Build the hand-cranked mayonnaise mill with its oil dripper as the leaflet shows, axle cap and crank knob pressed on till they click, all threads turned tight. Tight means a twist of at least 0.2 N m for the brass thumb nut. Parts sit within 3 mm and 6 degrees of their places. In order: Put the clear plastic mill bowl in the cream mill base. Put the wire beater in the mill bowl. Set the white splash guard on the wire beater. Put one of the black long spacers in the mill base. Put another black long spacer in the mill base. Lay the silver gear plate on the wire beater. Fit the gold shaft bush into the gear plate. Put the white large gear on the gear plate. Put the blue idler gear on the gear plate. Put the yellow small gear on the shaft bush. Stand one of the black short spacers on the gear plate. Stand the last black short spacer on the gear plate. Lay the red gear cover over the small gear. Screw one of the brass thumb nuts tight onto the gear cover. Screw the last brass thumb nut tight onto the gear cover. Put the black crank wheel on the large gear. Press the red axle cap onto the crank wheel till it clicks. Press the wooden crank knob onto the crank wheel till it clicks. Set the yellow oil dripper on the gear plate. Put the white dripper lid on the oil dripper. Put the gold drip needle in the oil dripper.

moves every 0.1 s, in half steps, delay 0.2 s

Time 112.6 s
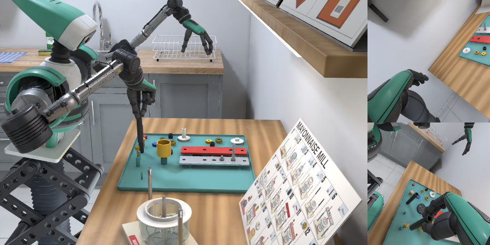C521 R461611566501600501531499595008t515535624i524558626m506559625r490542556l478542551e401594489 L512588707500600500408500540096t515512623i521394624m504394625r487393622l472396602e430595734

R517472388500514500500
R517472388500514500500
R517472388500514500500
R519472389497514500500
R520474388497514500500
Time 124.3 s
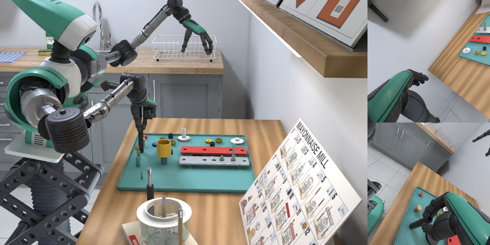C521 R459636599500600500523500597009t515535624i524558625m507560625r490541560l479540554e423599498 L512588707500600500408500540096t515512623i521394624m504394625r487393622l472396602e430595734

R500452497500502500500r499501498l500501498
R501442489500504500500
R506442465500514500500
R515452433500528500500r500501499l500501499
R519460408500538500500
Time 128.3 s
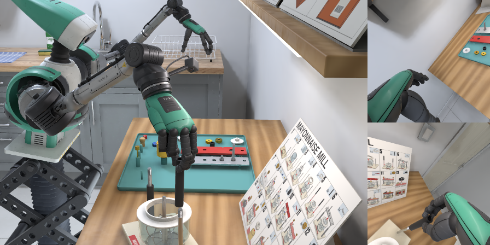C521 R493593438500600500552500415008t514535624i524557625m505559625r490543556l478542551e415585495 L511588707500600500408500540096t515512623i521394624m504394625r487393622l472396602e430595734

R497516503
R499510501
hold
hold
hold
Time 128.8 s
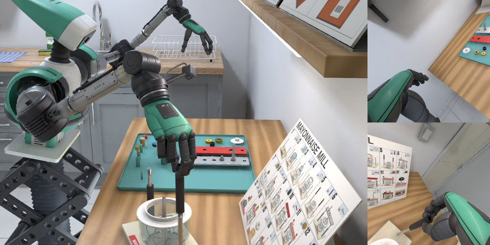C521 R493596438503600497552496415008t514535624i524557625m505559625r490543556l478542551e411588493 L511588706500600500408500540096t515512623i521394624m504394625r487393622l472396602e430595734

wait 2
R500516500
R500534500
R500552500
R500560500
R499576499
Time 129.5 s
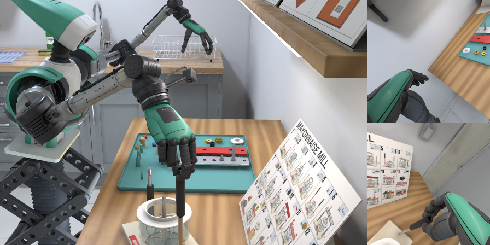C521 R493598438503600497552496415008t514535624i524557625m505559625r490543556l478542551e409590492 L512588707500600500408500540096t515512623i521394624m504394625r487393622l472396602e430595734

R499578496
R499568499
R499562501
R499562501
R500562500
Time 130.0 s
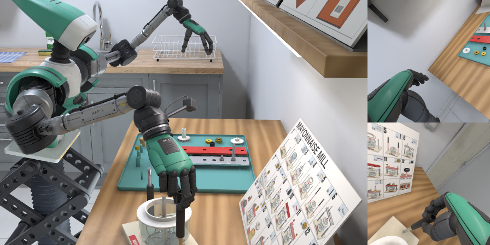C521 R493616438502600497552496415008t515535624i524557625m505558625r490543556l478542551e403595490 L512588706500600500408500540096t515512623i521394624m504394625r487393622l472396602e430595734

R500556500501500501500
R500544500
R499530501
R499522501
hold
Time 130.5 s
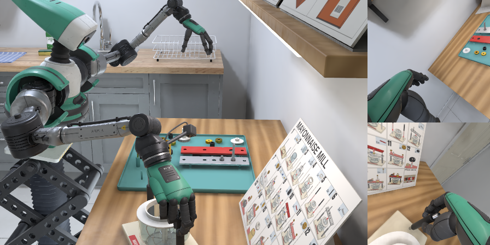C521 R493631438502600497552497415008t515535624i524557625m505559625r490543556l478542551e400598489 L512588706500600500408500540096t515512623i521394624m504394625r487393622l472396602e430595734

hold
hold
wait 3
Ri498491496m501494497
hold
hold
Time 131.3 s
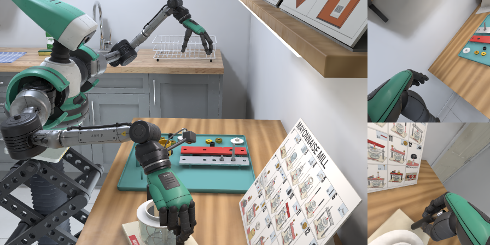C521 R493634438502600497552497415008t515535624i524557625m505559625r490543556l478542551e399599489 L512588706500600500408500540096t515512623i521394624m504394625r487393622l472396602e430595734

Rt500506499i499496499m500497499
Rt500501500i500500501m499500500
Rt500499500i500501500m499501500
Rt500499500i500501500m500501500
R500498500t500498499i500502499m500502499
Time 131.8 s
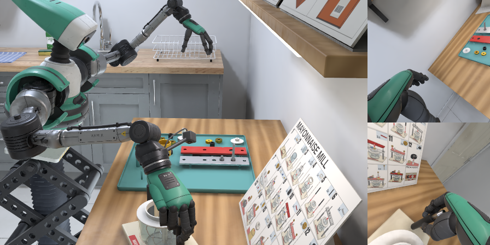C521 R493634438502600497552497415010t515534624i524558626m506560625r490543556l478542551e399599489 L512588706500600500408500540096t515512623i521394624m504394625r487393622l472396602e430595734

Rt501497500i500503500m500502500
Rt501494500i500508500m500507500r500498504l500499503
Ri499507500m500505500r500499503
Rm501503500r500498507l501498506
Rr500500504l500499503
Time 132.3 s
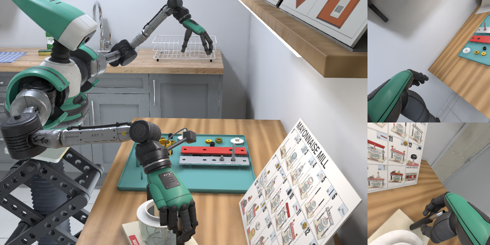C521 R493633438502600497552497415021t515529624i524564625m506565625r490542558l478541552e399599489 L512588707500600500408500540096t515512623i521394624m504394625r487393622l472396602e430595734

Rr500500504
Rr500500502l500500502
Rr500500502
hold
Rr500499501l500500502
R500490500t500494500i500506500m500506500r500499501
R500474500t500488500i500511500m500512500l501500501
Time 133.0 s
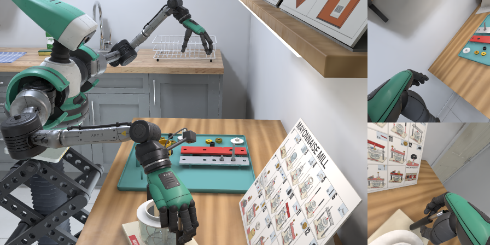C521 R493633438502600497552497415025t515527624i523567625m507567625r490541565l478540558e399599489 L512588707500600500408500540096t515512623i521394624m504394625r487393622l472396602e430595734

R498450504500498500500t500484500i500516500m500516500r500500501
R497430511500496500500t500482500i500517500m500517500
R496418525500492500500m500512500l500499500
R495416545500486500500
R491434567500478500500
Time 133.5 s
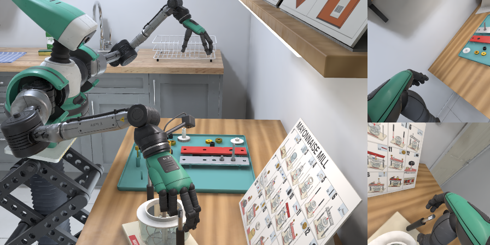C521 R493623440502600497554497416063t515508624i523587625m507586625r490541566l479540559e400597489 L512588706500600500408500540096t515512623i521394624m504394625r487393622l472396602e430595734

R487464590501472501500
R485490603501468501500
R484500608503466503500
R484502608503466503500
R484500608503466503500
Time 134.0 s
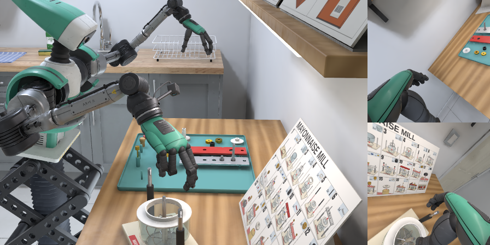C521 R490611457503600498569496428071t515504624i523590625m507590625r490540566l479539559e394596488 L512588707500600500408500540096t515512623i521394624m504394625r487393622l472396602e430595734

R486510607501468501500
R487526603501468501500
R486544598503468503500
R485554594503470503500
R487556593503472503500e480504499
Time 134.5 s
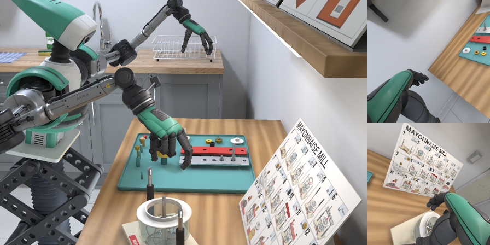C521 R487614487502600498588498453071t515504624i523590625m507590625r490540566l479539559e385595487 L512588707500600500408500540096t515512623i521394624m504394625r487393622l472396602e430595734

R488556594503472503500e486506499
R488554589503472500500e493506498
R489548580503474500500
R491538565503480500500
R493528546501486501500
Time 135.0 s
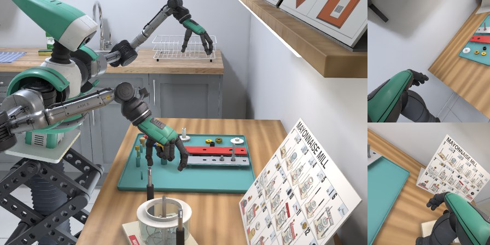C521 R484627508500600499596500474071t515504624i523590625m507590625r490540566l479539559e380596488 L512588707500600500408500540096t515512623i521394624m504394625r487393622l472396602e430596734

R496516528501490501500
hold
R500502503
hold
hold
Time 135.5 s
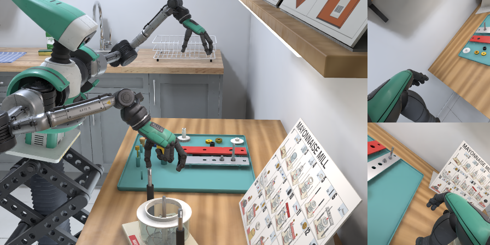C521 R482633518500600500599500486071t515504624i523590625m507590625r490540566l479539559e381596488 L512588707500600500408500540096t515512623i521394624m504394625r487393622l472396602e430595734

hold
R500498500 L500498500
hold
R499496499e500514500 L497496500e506506497
Re503524500 Le513514496
R500498500e506534500 L500498500e520522493
Re507536499 Le526524490
R500496500e510542499 Le529528487
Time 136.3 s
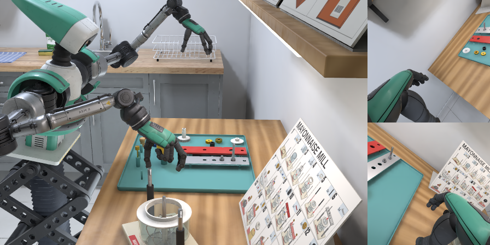C521 R482633518500600500599500485071t515504624i523590625m507590625r490540566l479539559e381599488 L511588707500600500408500540096t515512623i521394624m504394625r487393622l472396602e431597733

Re513546499 Le532528488
Re514546498 Le530528486
R499500499e516546499 Le532526485
R500498500e516542499 L500498500e528524486
R500502500e517538498 L500502500e525522489
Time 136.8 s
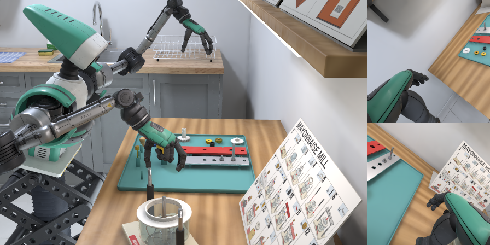C521 R482633518500600500599500485071t515504624i523590625m507590625r490540566l479539559e384609487 L511588707500600500408500540096t515512623i521394624m504394625r487393622l472396602e438604730

R500500500e516530499 Le520516490
R500500500e510520499 L499500499
Re507510499
hold
hold
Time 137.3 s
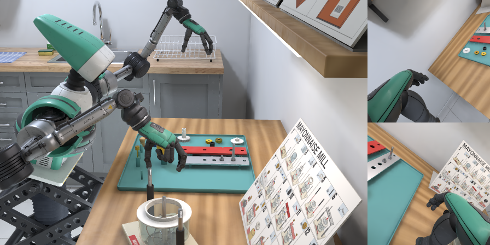C521 R482633518500600500599500485071t515504624i523590625m507590625r490540566l479539559e387618487 L512588706500600500408500540096t515512623i521394624m504394625r487393622l472396602e444608727

hold
hold
R501502501500502500500
R509504513499512499500
R520508528500522500500
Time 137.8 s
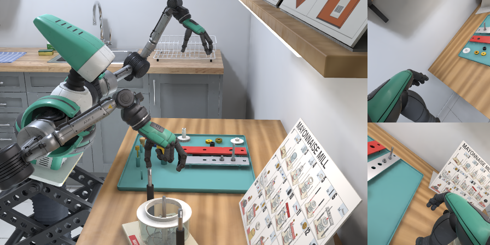C521 R482633518500600500599500485071t515504624i523590625m507590625r490540566l479539559e388618487 L511588706500600500408500540096t515512623i521394624m504394625r487393622l472396602e444608727

R536516549500536500500
R548520562500548500500
R557522575500558500500
R562524581500564500500e656500542 L501500501
R565526584500566500500e658498562
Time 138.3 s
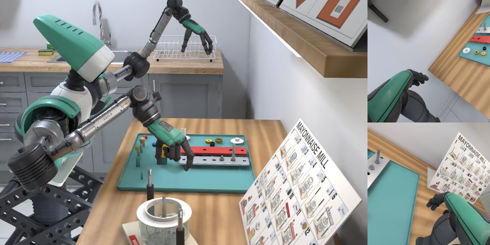C521 R490637529500600500591500458071t515504624i523590625m507590625r490540566l479539559e402619488 L511588706500600500408500540096t515512623i521394624m504394625r487393622l472396602e444608727

R563524586500566500500e642478577
R562526587501566501500e621446587
R562522584500566500500e602414602
R561526580499566501500e589420611
R561522580499566499500e580436625
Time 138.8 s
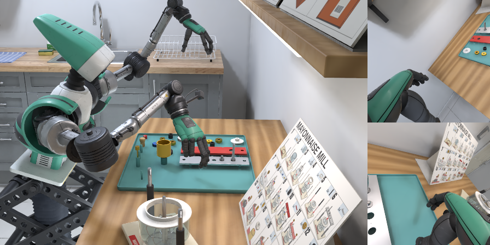C521 R507643551500600501552501415071t515504624i523590625m507590625r490540566l479539559e439614504 L512588706500600500408500540096t515512623i521394624m504394625r487393622l472396602e444608727

R556524574499560499500e566458624
R550514565500552497500e550472616
R536514549501538499500e533486591
R525510534501526499500e521496565
R515504516 L499498499
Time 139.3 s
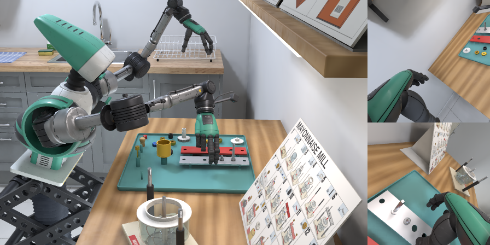C521 R521648569500600499502499400071t515504624i523590625m507590625r490540566l479539559e458599534 L512588707500600500408500540096t515512623i521394624m504394625r487393622l472396602e445608727

R504502504500504500500
hold
hold
R497510503501500499500
R494522503501502499500e499496499
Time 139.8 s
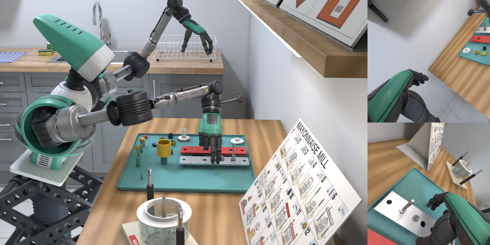C521 R523649572500600499494499400071t515504624i523590625m507590625r490540566l479539559e461599543 L512588706500600500408500540096t515512623i521394624m504394625r487393622l472396602e444608728

R494526503e497494500
R497520500e499494501
R500512500
R500506500
hold
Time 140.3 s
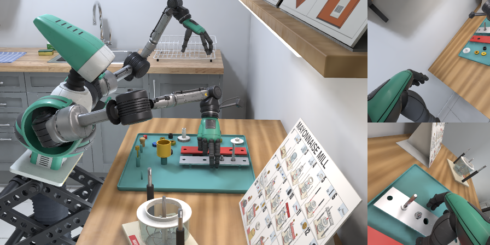C521 R522654573501600500493500400071t515504624i523590625m507590625r490540566l479539559e460598543 L512588707500600500408500540096t515512623i521394624m504394625r487393622l472396602e444608727

hold
hold
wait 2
R499500499
R499500499
hold
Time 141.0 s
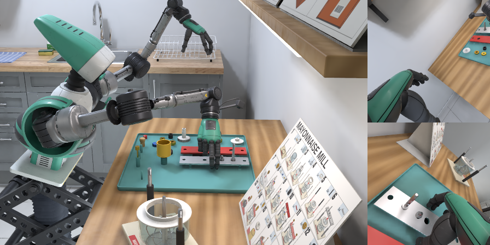C521 R523655573501600500493500400071t515504624i523590625m507590625r490540566l479539559e460599543 L512588707500600500408500540096t515512623i521394624m504394625r487393622l472396602e445608727

hold
Rt500506500i500495500m500495500
hold
Rt500506500i500495500m500495500
Rt500505500i500495500m500495500
Rt500505500i500495500m500495500
Rt500499500i500495500m500495500
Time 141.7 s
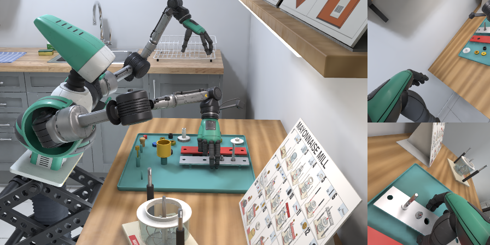C521 R522655572501600500493500400061t515509624i523585625m507585625r490540566l479539559e460599543 L512588707500600500408500540096t515512623i521394624m504394625r487393622l472396602e445608727

Ri500495500m500495500
Rt500504500i500498500m500498500
Rt501517498i500494499m500494498r500500498l500501498
Rt502528495i499490498m499490497r500500497l501500497
Rt502530494i499487498m499487496l501501497
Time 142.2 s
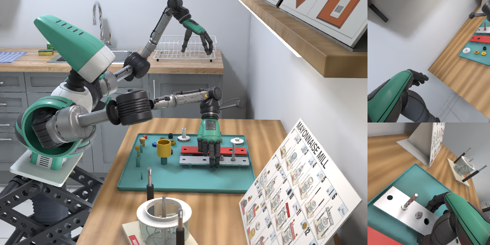C521 R522655572501600500493500400054t515510624i523579625m507579626r490540566l479539559e460599543 L512588706500600500408500540096t515512623i521394624m504394625r487393622l472396602e445608727

Rt502530494i499484498m499485496r500500497l501501497
Rr500500497
Rr500500497l500500498
Rr500500497l500500498
R500490500
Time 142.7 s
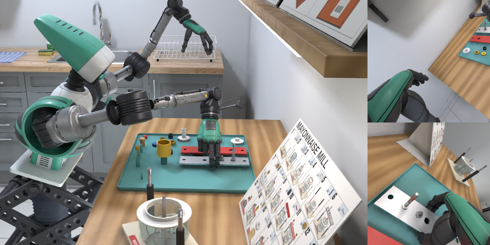C521 R523655572501600500493500400050t515513624i524578625m506579625r490540562l479540555e460599543 L512588707500600500408500540096t515512623i521394624m504394625r487393622l472396602e445608727

R499472499r500501497l500501498e494476505
R494458484500490500500e481454493
R483452457500476500500e463442458
R473460428501464501500r499501499l500501499e449456419
R469458409500456500500e432462397
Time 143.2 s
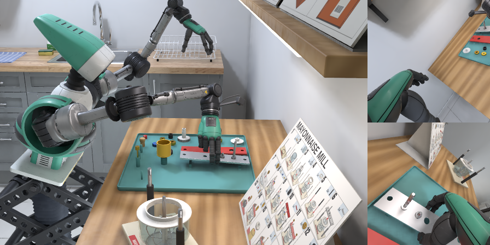C521 R523652572500600500494500400050t515513624i524578625m506578625r490541558l479541552e459594542 L512588706500600500408500540096t515512623i521394624m504394625r487393622l472396602e444608727

R464464400500450500500e420480387
R464462400500448500500r500501499
R464460403500448500500
R464462403500448500500
R464462400500448500500
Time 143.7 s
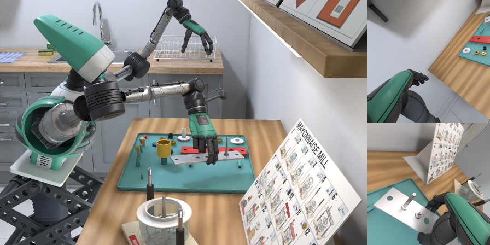C521 R515641549500600501534501406050t515513624i524578625m506578625r490542557l478542551e441587517 L512588706500600500408500540096t515512623i521394624m504394625r487393622l472396602e445608727

R466462399500450500500e407564417
R464462400499450501500
R464464400499448501500
R464462400500448500500e423570459
R464462400500448500500
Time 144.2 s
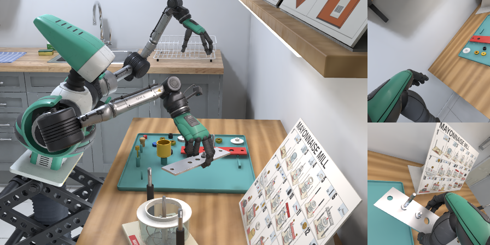C521 R506632524499600501572501430050t515513624i524578625m506578625r490543556l478542551e417599495 L512588706500600500408500540096t515512623i521394624m504394625r487393622l472396602e445608727

R464464398499448501500
R466462399499448499500
R464464400500448500500
R464464400500448500500
R466464399499448501500
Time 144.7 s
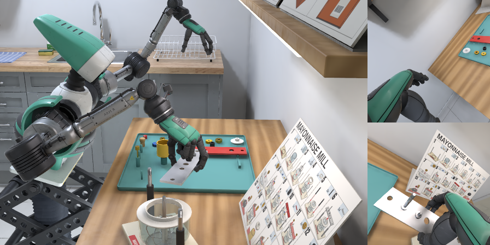C521 R497623498498600501595502470050t515513624i524578625m506578625r490543556l478542551e400613488 L512588706500600500408500540096t515512623i521394624m504394625r487393622l472396602e445608727

R466466399497448500500
R467472403499450499500
R469484412500454500500
R474496429499462501500
R481504449499472501500
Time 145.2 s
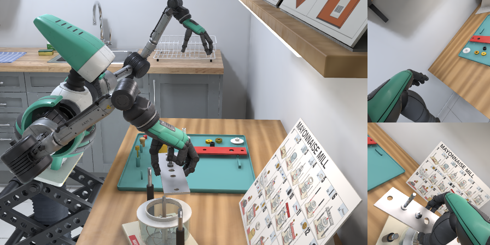C521 R488615473498600501599502515050t515513624i524578625m506578625r490543556l478542551e400613488 L512588706500600500408500540096t515512623i521394624m504394625r487393622l472396602e445608727

R489506470497484500500
hold
R497498497
R499496499500500500500t501530493i498485497m500486497
hold
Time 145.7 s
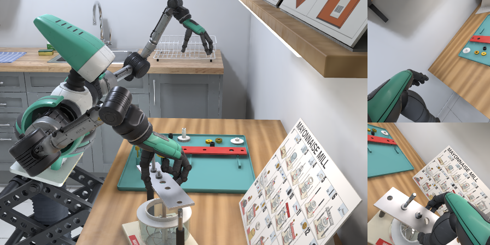C521 R484616461498600500593502536050t515513624i524578625m506578625r490543556l478542551e404609489 L512588706500600500408500540096t515512623i521394624m504394625r487393622l472396602e445608727

hold
R500498503
hold
hold
R500504503501500501500
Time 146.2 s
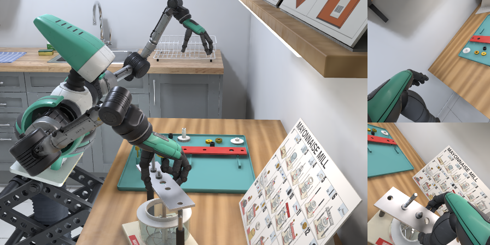C521 R484616461498600500593502536050t514513624i523578625m506579625r490543556l478542551e405609489 L512588706500600500408500540096t515512623i521394624m504394625r487393622l472396602e445608727

R501512504504502502500
R501514504
R501510501
R499504501
R499500501
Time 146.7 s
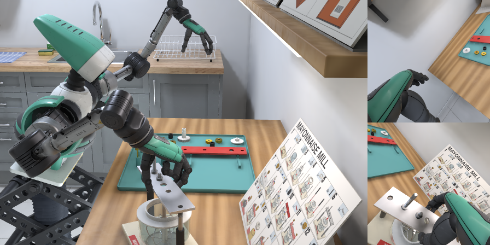C521 R484618462497600502593502536050t514513624i523578625m506579625r490543556l478542551e404610489 L512588706500600500408500540096t515512623i521394624m504394625r487393622l472396602e445608727

hold
hold
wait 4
R500508503
R500518503
R500522500
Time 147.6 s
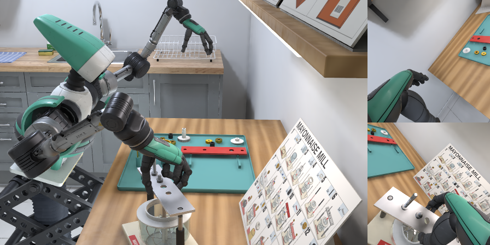C521 R484619462497600502593502536050t514513624i523578625m506579625r490543556l478542551e404611489 L512588706500600500408500540096t515512623i521394624m504394625r487393622l472396602e445608727

R499520501
R499516501
R499512501
R500506500
Rt504530493
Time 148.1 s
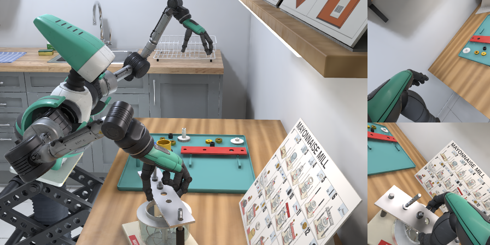C521 R484624462497600502593502536050t514513624i523578625m506579625r490543556l478542551e401613488 L512588706500600500408500540096t515512623i521394624m504394625r487393622l472396602e445608727

hold
hold
R499508501
R499518501
R499522501
R500516500
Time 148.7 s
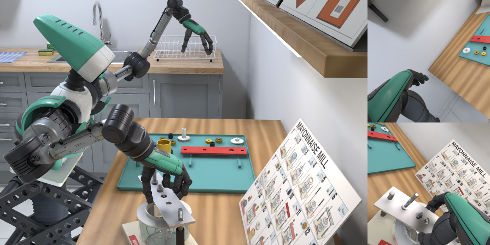C521 R484626462497600502593502536050t515513624i523578625m506579625r490543556l478542551e401614488 L512588706500600500408500540096t515512623i521394624m504394625r487393622l472396602e445608727

R499508501
hold
hold
R500500500t502523496i499488498m500489497
Rt501508499i500496499m500496499
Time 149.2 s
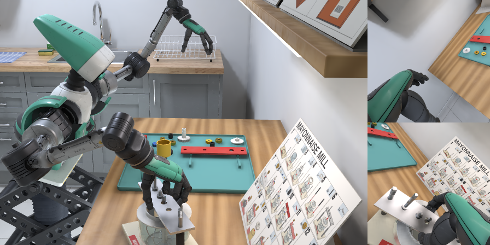C521 R484629462497600502593502536051t515513624i523578625m506579625r490543556l478542551e399615487 L512588706500600500408500540096t515512623i521394624m504394625r487393622l472396602e445608727

Rt500499500i500501500m500501500
Rt500499500i500501500m500501500
Rt500499500i500502500m500502500
Rt500499500i500502500m500502500
Rt500495500i500506500m500505500r500499501l500499501
Rt501493500i500507500m500507500r500499504l500500503
Rt501496500m500505500l501498505
Ri501502500r500499507l500499503
Rt500501500m500502500r500499505l501498504
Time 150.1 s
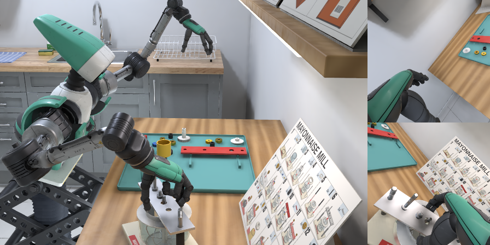C521 R484629462497600502593502536064t515507624i523585625m506585625r490542558l478541552e399615487 L512588707500600500408500540096t515512623i521394624m504394625r487393622l472396602e445608727

Rr500499505
Rm500502500r500500502l501499503
Rr500500501
Rm500502500
R500498500l500500501
R500492500
R500486500
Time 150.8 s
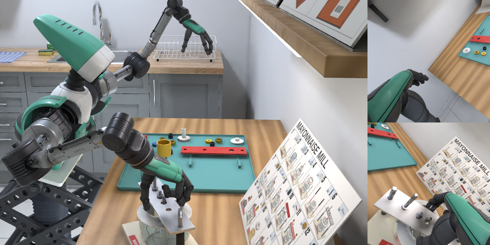C521 R484629462497600502593502536067t515506624i524587625m506588625r490540566l479539559e399615487 L512588707500600500408500540096t515512623i521394624m504394625r487393622l472396602e445608727

R499482501m500499500
R499484501
hold
R500496500
hold
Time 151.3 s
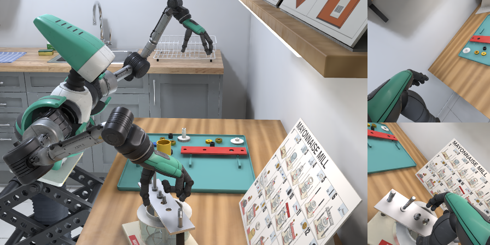C521 R484627462497600502593502536067t515506624i524587625m506588625r490540566l479539560e400614488 L512588707500600500408500540096t515512623i521394624m504394625r487393622l472396602e445608727

hold
R498486513t500507500i500494500m500494500
R498470528500502500500t500512500i500488500m500489500
R499450547500504500500t500513500i500488500m500488500
R497440559500506500500t500511500i500488500m500488500
R496436576500508500500t500509500i500495500m500495500
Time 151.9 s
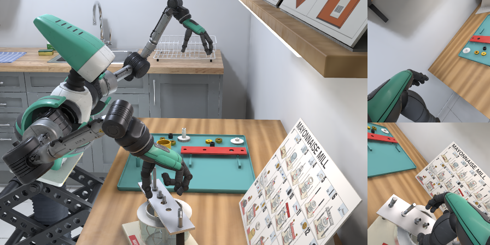C521 R484622465497600502594502535051t515514624i524579625m506580625r490540566l479539560e400614488 L512588706500600500408500540096t515512623i521394624m504394625r487393622l472396602e445608727

R494446586500510500500t500502500i500495500m500495500
R495476596500510500500t500502500i500497500m500496500
R494506605503510500500i500498500m500498500
R494526607503510500500t501511498i499495499m500495498r500500498l500501498
R494528610501512499500t500501500i500499500m500499500r500500501l501500500
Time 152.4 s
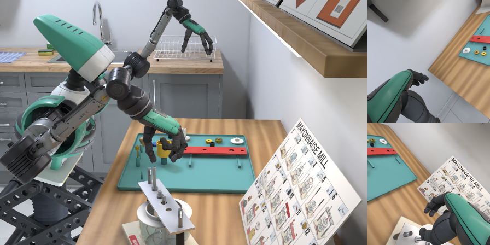C521 R483611484497600501596502528032t515522624i524570625m506570625r490540566l479539560e398614488 L512588707500600500408500540096t515512623i521394624m504394625r487393622l472396602e445608727

R494528610500512500500t500504499i500497499m500497499r500500501
R494528610500510500500t499497501i500502501m500502501l500500501
R494528610503510500500
R494528610503510500500
R496528609503512500500t500499500
